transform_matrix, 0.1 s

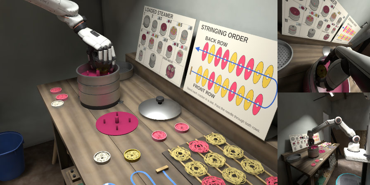R 746 106 149, 0 0 -100, 54 -84 0, 40, tips 21 24 177, 21 109 178, 9 62 105, -14 56 92, -30 55 85. Base. Camera 97 -898 613, 59 67 -45, 75 -66 -1
matrix: 0.845 0.535 0.000 0.746 0.535 -0.845 0.001 0.106 0.001 -0.001 -1.000 0.149; gripper: 0.040; thumb: 0.021 0.024 0.177; index: 0.021 0.109 0.178; middle: 0.009 0.062 0.105; ring: -0.014 0.056 0.092; little: -0.030 0.055 0.085
base: 0.000 0.000 0.000

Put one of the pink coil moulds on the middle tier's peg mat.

matrix: 0.845 0.535 0.001 0.745 0.535 -0.845 0.001 0.106 0.002 -0.001 -1.000 0.158; ring: -0.014 0.057 0.094
